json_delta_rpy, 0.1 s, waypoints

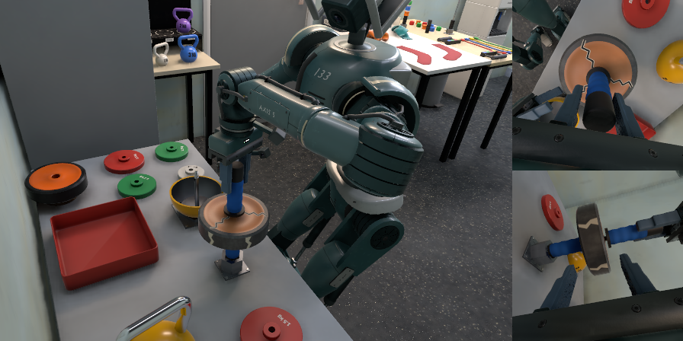R 327 120 934, 15 99 0, 0 0 100, 62. L 341 239 1030, 0 0 -100, 74 67 0, 42. Base. Camera 441 909 1507, -17 -82 -55, -98 17 6

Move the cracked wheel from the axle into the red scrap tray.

{"right": {"position": {"x": 4.2, "y": 10.2, "z": -6.2}, "rotation": {"roll": -0.2, "pitch": 0.0, "yaw": -0.1}}, "left": {"position": {"x": 0.0, "y": 0.9, "z": -0.4}, "rotation": {"roll": -0.2, "pitch": 0.3, "yaw": -15.2}}, "base": {"forward": -0.6, "left": 0.2, "turn_left": 0.0}}
